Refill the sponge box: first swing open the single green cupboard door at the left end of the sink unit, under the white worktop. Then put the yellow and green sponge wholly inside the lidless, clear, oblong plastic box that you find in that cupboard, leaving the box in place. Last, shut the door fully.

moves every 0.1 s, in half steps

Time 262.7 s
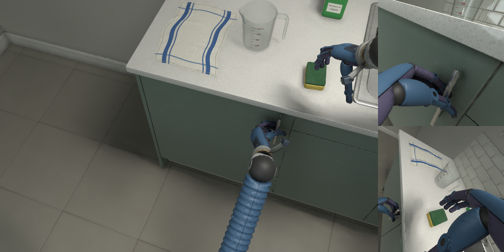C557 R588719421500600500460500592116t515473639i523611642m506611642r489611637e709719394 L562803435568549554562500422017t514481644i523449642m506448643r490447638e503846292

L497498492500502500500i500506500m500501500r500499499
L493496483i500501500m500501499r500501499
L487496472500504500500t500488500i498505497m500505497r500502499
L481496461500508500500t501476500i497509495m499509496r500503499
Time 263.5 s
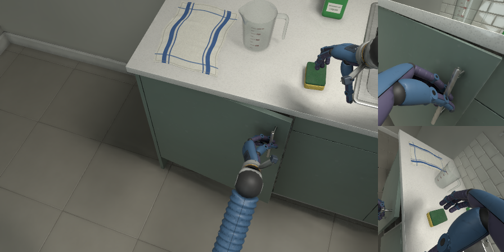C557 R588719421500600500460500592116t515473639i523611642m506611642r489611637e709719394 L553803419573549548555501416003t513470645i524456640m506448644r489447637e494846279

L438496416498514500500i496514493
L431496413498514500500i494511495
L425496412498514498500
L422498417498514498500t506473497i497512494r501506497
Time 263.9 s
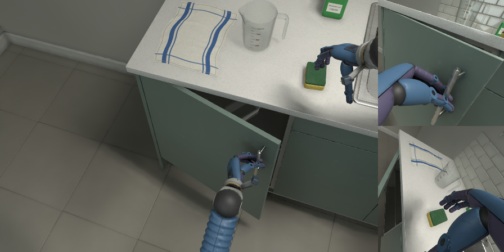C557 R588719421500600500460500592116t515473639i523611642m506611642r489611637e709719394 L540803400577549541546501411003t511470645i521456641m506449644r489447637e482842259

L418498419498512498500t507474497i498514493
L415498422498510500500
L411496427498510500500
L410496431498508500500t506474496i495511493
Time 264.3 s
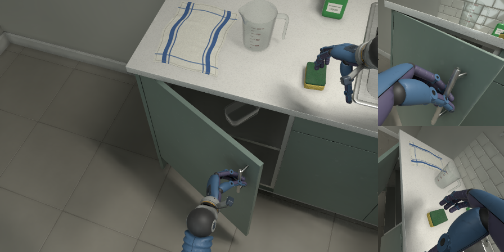C557 R588719421500600500460500592116t515473639i523611642m506611642r489611637e709719394 L522803385580549535540501408002t513470645i524457641m506449644r489447637e473837239

L407496436498506500500
L403496438498506500500
L400498443498506498500
R502498500 L399498447498506498500t509474497m500515491r500505498
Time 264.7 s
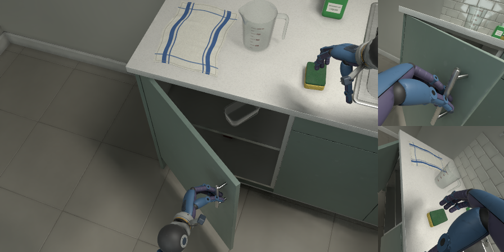C557 R588719421500600500460500592116t515473639i523611642m506611642r489611637e710719394 L503803372581549532536501407003t511470645i521456641m506449644r489447637e469832223

L398498452498504500500
L394496456498504500500
L393496461498504500500
L392496465498504500500
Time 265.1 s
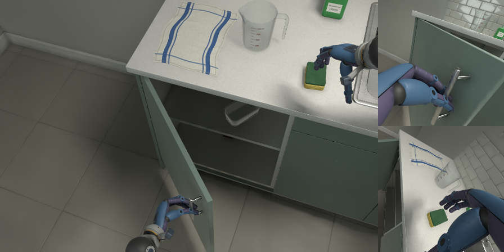C557 R588719421500600500460500592116t515473639i523611642m506611642r489611637e709720394 L481803362582549529533501406002t512470645i521456641m508450644r489447637e468828215

L391496469498504500500
L389496474498506500500t509473497m498515491
L389496480
L389494484498504500500e488478533
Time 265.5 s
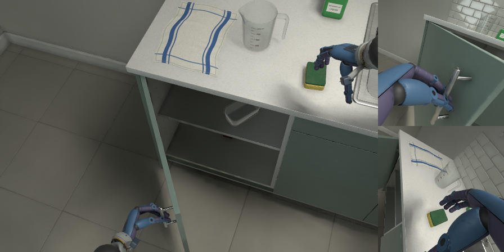C557 R588719421500600500460500592116t515473639i523611642m506611642r489611637e710720394 L458803356583548526529501404001t513469646i521456641m508451644r489447637e467826216

L390494490498504500500
L395494493498504502500t504473495i498513493m498511493r501504499
L406494499498504502500
L417494501
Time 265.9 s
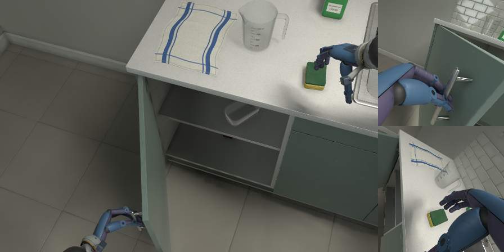C557 R588719421500600500460500592116t515473639i523611642m506611642r489611637e710719394 L437803354584549523526501403001t511469645i521457641m507451644r489446638e464821224

L430494505498502500500
L440496505498502500500
L454496506t508473497
L467496506
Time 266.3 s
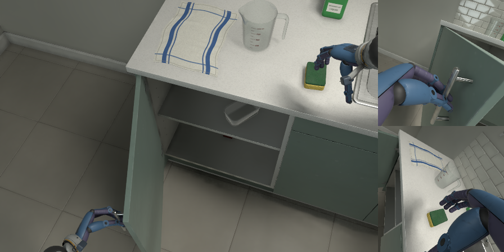C557 R588719421500600500460500592116t515473639i523611642m506611642r489611637e710719394 L425803355584549522525500403000t511468645i522456641m507451644r490444638e463817233

L485496505
hold
Lt508475496i497513493r500507497
hold
L503496504500502500500
hold
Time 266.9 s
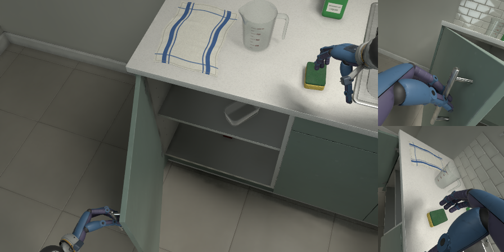C557 R588719421500600500460500592116t515473639i523611642m506611642r489611637e710719394 L424803355585549522524501403000t511469645i520456641m507451644r489445637e462816235

L503496504498500500500
R511494502 L505494503t505487499i500507497m499506497r500503499
R528486507 L505492503t500499500i500501500m500500501r500500501
R549478511 L505490503t500501500i500499500m500499500r500499500
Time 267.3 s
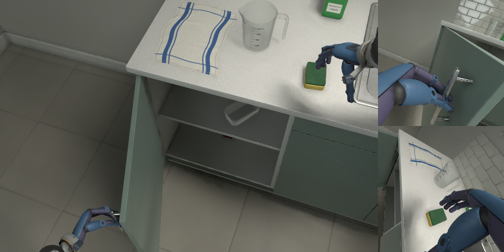C557 R590718422500600500460500592116t515473639i523611642m506611642r489611637e712719394 L423803355585549521524500403003t510470645i521455642m507450645r489445638e462816235

R564474515
R573470519 L502490502t501498500i499499499m500499498r500498499
R577466520 L502488500t502498500m500499499r500498500
R581464522 L502488500t502501501i499495500m500495499r500495500
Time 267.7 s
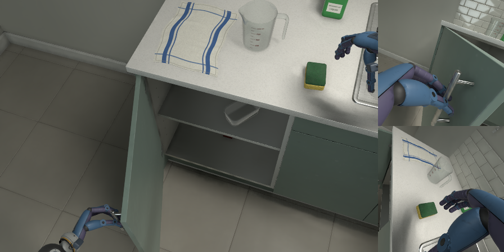C557 R604713426500600500460500592116t515473639i523611642m506611642r489611637e722720393 L424802356585549521524500403009t509475645i520453641m507448644r489443637e462816236

R581466520 L502488498t505507501i501485501m499490499r500492500
R577468520 L502488500t506513500i502480500m499486498r500490500
R571472520 L502490500t505517498i503483500m499487498r500490500
R558476516 L495492497t501510498m500492499
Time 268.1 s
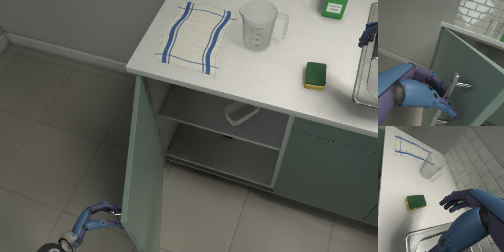C557 R620707431500600500460500592116t515473639i523611642m506611642r489611637e732720390 L424800356585549521524500403038t515487645i522434642m506434642r489432637e462815236

R547480510 L484492493t499502499m500497500
R529484505 L470488489t499497500r501500500
L455486488t500497500r501501500
R506496501 L444474484t500497500
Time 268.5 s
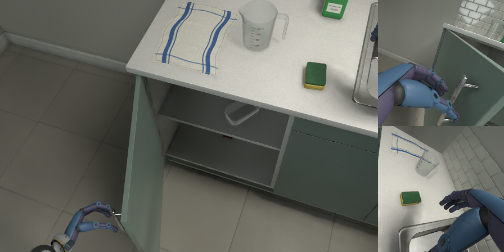C557 R626704432500600500460500592116t515473639i523611642m506611642r489611637e736721389 L417799354585549521524500403042t515488644i523431642m506431642r490430637e461812239

L438460481
L461436485
L505416493e489464508
L543404500500498502500
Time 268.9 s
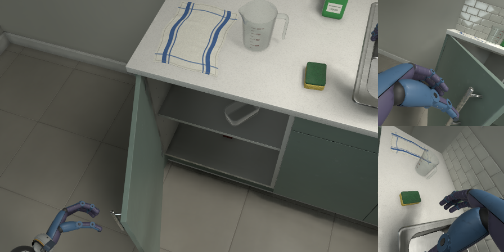C557 R626704432500600500460500592116t515473639i523611642m506611642r489611637e736721389 L410788351585549521524500403040t515486644i523431642m506431642r490430637e459803244

L558402504
L564402507
L564404507
L564404507
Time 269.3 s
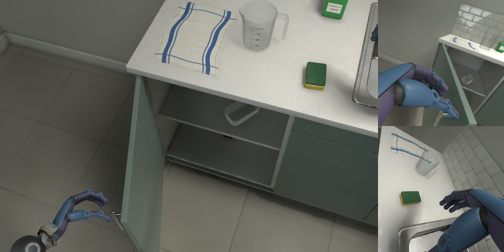C557 R626704432500600500460500592116t515473639i523611642m506611642r489611637e736721389 L422768353584550522525500403040t515486644i523431642m506431642r490430637e458801240

L562404507
L562404507500498500500e496476509
L564404507
L564402505
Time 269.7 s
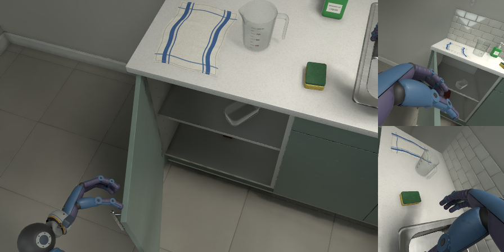C557 R626704432500600500460500592116t515473639i523611642m506611642r489611637e736721389 L435749354584550523526500403040t515486644i523431642m506431642r490430637e457796241

L564406507
L565408508500498498500
L569410512
L579426518502494500500
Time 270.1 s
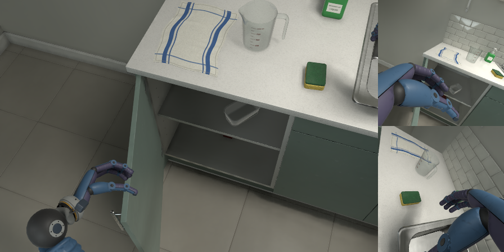C557 R626704432500600500460500592116t515473639i523611642m506611642r489611637e736721389 L448730357584549523527499404040t515486644i523431642m506431642r490430637e456790246

L587450533502488500500e502496512
L593478544500482500500
L597496551500480500500
L597508553500480500500
